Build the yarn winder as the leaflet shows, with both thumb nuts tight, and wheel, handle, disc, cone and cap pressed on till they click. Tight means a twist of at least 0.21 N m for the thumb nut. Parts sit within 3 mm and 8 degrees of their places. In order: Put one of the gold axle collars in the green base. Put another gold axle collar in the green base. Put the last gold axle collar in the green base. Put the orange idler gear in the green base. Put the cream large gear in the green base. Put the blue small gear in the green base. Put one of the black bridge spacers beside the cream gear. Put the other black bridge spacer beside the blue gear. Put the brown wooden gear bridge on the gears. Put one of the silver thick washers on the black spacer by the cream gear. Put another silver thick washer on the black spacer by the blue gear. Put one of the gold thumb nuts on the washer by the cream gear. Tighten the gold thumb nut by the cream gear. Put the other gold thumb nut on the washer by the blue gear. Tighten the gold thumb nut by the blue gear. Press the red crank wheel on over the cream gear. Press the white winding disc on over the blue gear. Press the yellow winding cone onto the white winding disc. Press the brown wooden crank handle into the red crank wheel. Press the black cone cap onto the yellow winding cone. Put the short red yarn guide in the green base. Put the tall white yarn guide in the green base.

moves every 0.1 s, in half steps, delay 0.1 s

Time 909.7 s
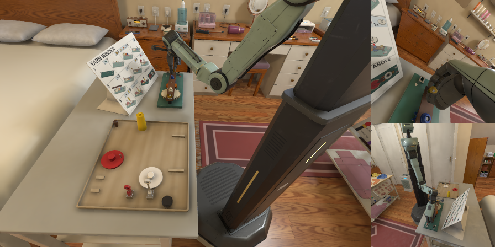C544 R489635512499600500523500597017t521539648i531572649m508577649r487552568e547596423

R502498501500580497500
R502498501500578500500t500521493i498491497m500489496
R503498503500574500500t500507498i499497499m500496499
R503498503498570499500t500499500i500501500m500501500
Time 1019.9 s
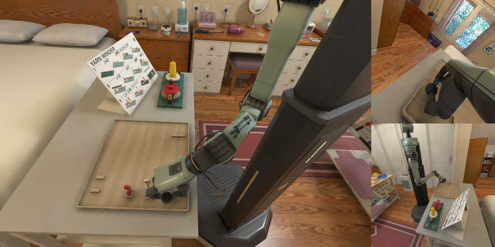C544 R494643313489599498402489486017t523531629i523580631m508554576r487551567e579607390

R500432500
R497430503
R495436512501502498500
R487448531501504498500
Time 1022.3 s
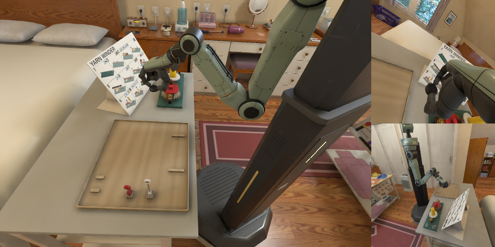C544 R475605416490599503408489539017t523531629i523580631m508554576r487551567e574607392

R507496604503516500500
R510496601502516501500
R512498601502516501500
R514500602501516498500
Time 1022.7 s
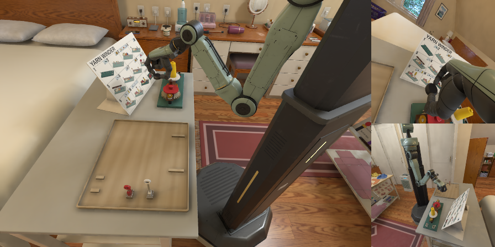C544 R477604439490599505414489549017t523531629i523580631m508554576r487551567e570606395

R517498602501516498500
R520500602503516500500
R522502602503516500500
R525502598503516500500
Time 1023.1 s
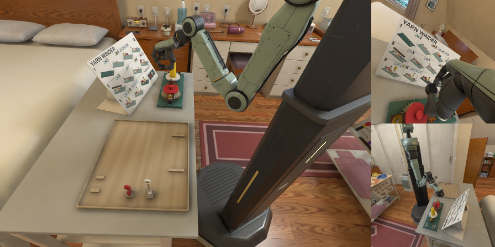C544 R481604462491599506420489559017t523531629i523580631m508554576r487551567e565605402

R527504600503516500500
R526508597502516501500
R529510591502514501500
R527512580503512500500
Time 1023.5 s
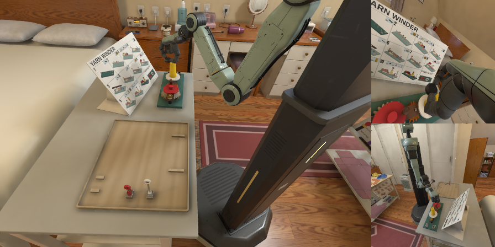C544 R487606484491599507427489568017t523531629i523580631m508554576r487551567e562604410

R523514563503512500500
R514520540
R506522521501504498500
R502514510
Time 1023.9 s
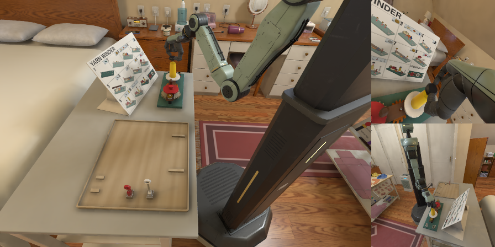C544 R491609496492599508432489572017t523531629i523580631m508554576r487551567e562603415

hold
hold
R500500497502500501500
hold
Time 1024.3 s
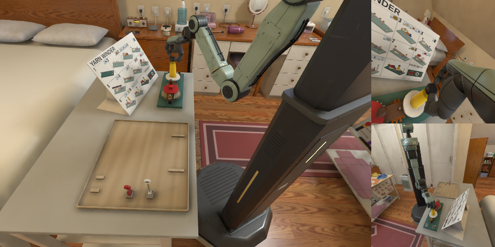C544 R492611497492599509432488573017t523531629i523580631m508554576r487551567e562603415

R500500500
hold
R500506500
R500510500
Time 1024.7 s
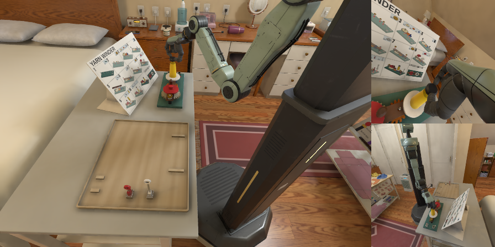C544 R491611497492599509432488573017t523531629i523580631m508554576r487551567e563603414

R500510500
R500510500
R500510500
R500510500t499506498i502492497r500501500
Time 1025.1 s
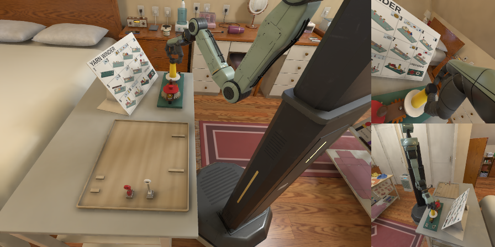C544 R491613497492599509432488573017t523531629i523580631m508554576r487551567e563603413

R500510500
R500510500
R500506500
hold
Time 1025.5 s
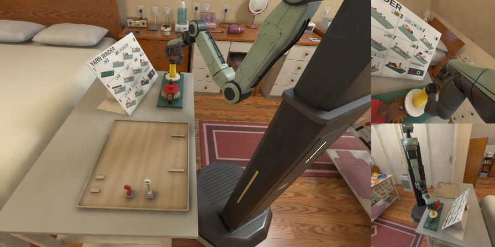C544 R491615497492599509432488573017t522531629i524580631m508554576r487552567e564603412

hold
R500508500
R500514500
R501518498
R498522499
R498524499
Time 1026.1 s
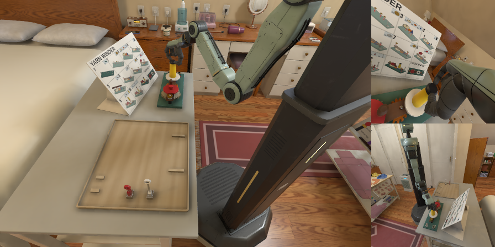C544 R492615497491599510432487573017t521532629i524580631m508554576r487552567e564603412

R501526498
hold
R501522498t502506498i500492499
R501514498
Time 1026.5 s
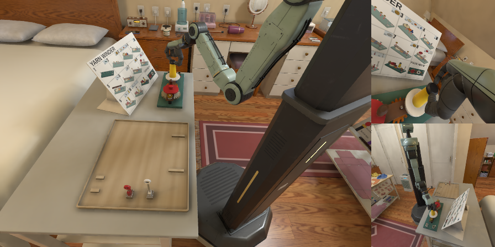C544 R491616497491599510433486573017t521531629i524580629m508554576r487552567e565604411

R501506498
R500500497
R500494497
R501494498
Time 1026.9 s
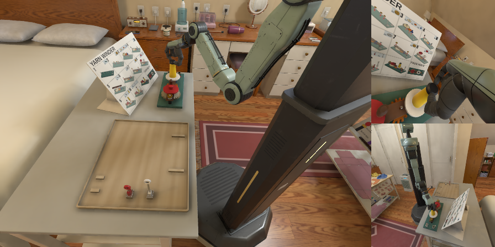C544 R491616497491599510432487573017t522531629i523580629m508554576r487552567e565604412

hold
hold
R500498500498500499500
hold
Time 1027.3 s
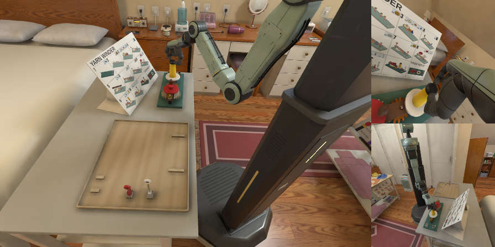C544 R491616497492599509432488573017t523531630i523579630m508554576r487552567e564604412

Rt499507497
hold
hold
hold
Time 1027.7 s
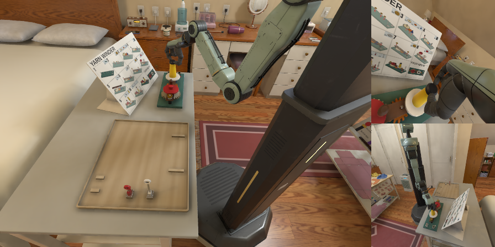C544 R491615497492599509432488573017t522531630i523579631m508554576r487552567e564603412

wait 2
R501498498t500503499i501496499
Rt501500500i500499500
Rt500499500i500501500
hold
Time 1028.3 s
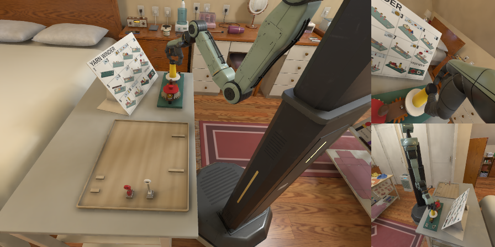C544 R491615497492599509432488573017t522531630i523580631m508554576r487552567e564603412

Rt500498500i500501500
Rt500498500i500502500
Rt500496500i500504500
Rt500498500i499504500m500499504r500499503
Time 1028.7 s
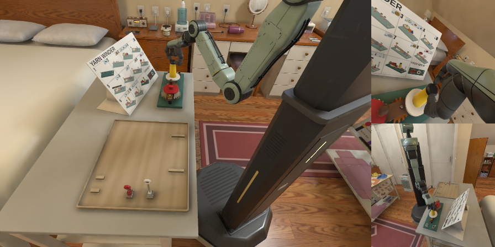C544 R491615497492599509432488573021t522528630i523582631m508554576r487552567e564603412

Rt500499499m500498508r500499506
Rt500501499m500498509r500499507
R500494500i500500499m500499508r500499507
R500484500m500500506r500499506
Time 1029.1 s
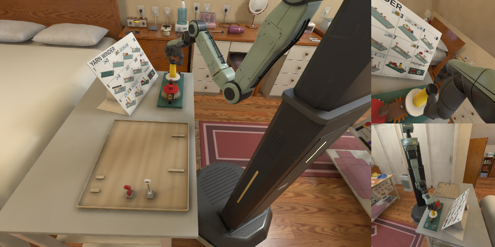C544 R492615497492599509432488573022t522527629i522585631m508552584r487551574e564603412

R500484500r500498505
R500492500
hold
hold
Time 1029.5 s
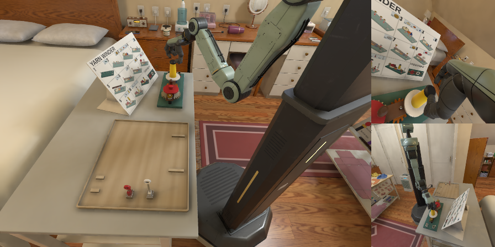C544 R491613497492599509432488573022t522528629i522585630m508552589r487548579e563603413

Ri500500501
Rt501498505i499504507
Rt501487515i497517516
Rt502474520i497531518
Rt498466514i498533510m500500501
Rt497473504i500521502
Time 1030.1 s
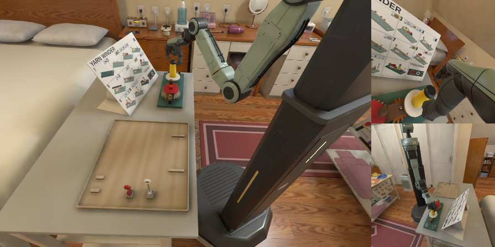C544 R491613497492599509432488573054t523509647i519611649m508552589r487548579e563603413

Ri501508499
Rt499494498
Rt499497499
Ri500501500
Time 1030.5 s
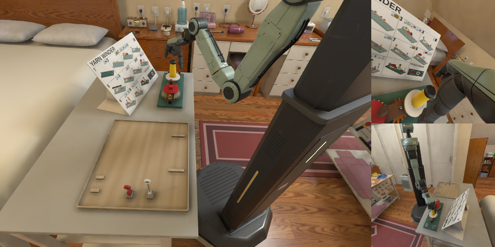C544 R491613497492599509432488573081t520488647i520624649m508552590r487548579e563603413

Rt500506501i500495501
R497500485500498500500t500511502i500491502
R494498466500496500500t500513501i500489501
R491498445500494500500t500512500i500493499
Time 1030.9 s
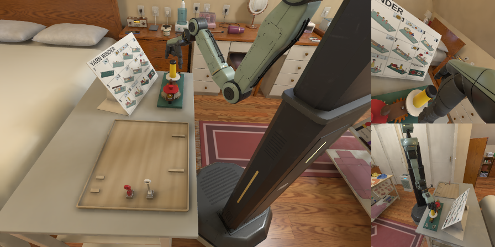C544 R491613494492599508432488572069t520495649i520614652m508552590r487548579e564603413

R489500429497492500500t500511500
R486500416497490500500t500511500i500496499
R484500406497490500500t500511500i500493500
R483500401496488499500t500511500i500491500
